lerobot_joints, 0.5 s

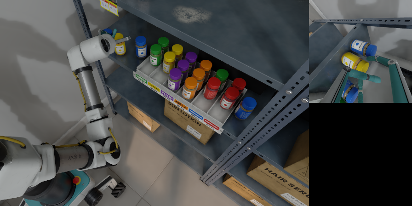R joints 33 9 -48 110 11 -70 37, 663 118 879, 66 47 -59, 61 12 78, 83, tips 0 54 154, 25 15 200, -53 31 199. Torso joints 316. Base. Camera 183 -520 1573, 40 33 -85, 63 -77 0
{"j1.pos": 32.5, "j2.pos": 9.4, "j3.pos": -47.9, "j4.pos": 110.0, "j5.pos": 11.3, "j6.pos": -69.9, "j7.pos": 36.5, "grip.pos": 47, "thumb_x.pos": 0.0, "thumb_y.pos": 53.6, "thumb_z.pos": 154.0, "index_x.pos": 25.3, "index_y.pos": 14.7, "index_z.pos": 199.5, "middle_x.pos": -52.6, "middle_y.pos": 30.6, "middle_z.pos": 199.3, "t1.pos": 316.2, "forward.pos": 0.0, "left.pos": 0.0, "turn_left.pos": 0.0}

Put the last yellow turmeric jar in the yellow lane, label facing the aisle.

{"j1.pos": 32.4, "j2.pos": 9.4, "j3.pos": -48.0, "j4.pos": 109.7, "j5.pos": 11.2, "j6.pos": -69.6, "j7.pos": 36.5, "grip.pos": 40, "thumb_x.pos": 0.0, "thumb_y.pos": 53.7, "thumb_z.pos": 153.9, "index_x.pos": 19.3, "index_y.pos": 11.1, "index_z.pos": 200.0, "middle_x.pos": -40.7, "middle_y.pos": 23.1, "middle_z.pos": 199.3, "t1.pos": 316.2, "forward.pos": 0.1, "left.pos": 0.0, "turn_left.pos": 0.0}
